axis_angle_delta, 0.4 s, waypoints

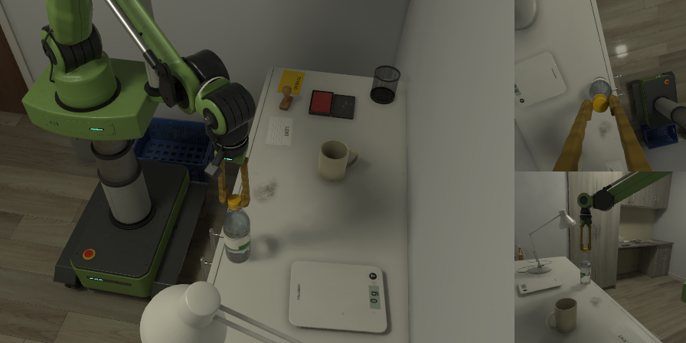R 494 576 225, 0 0 -100, -4 -100 0, 30. Camera 1168 759 1078, -66 -13 -74, -19 98 0

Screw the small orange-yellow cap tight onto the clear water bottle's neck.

position: 0.0 0.0 -0.4; rotation: 0.00 0.00 -1.00 18.2; gripper: 0.0
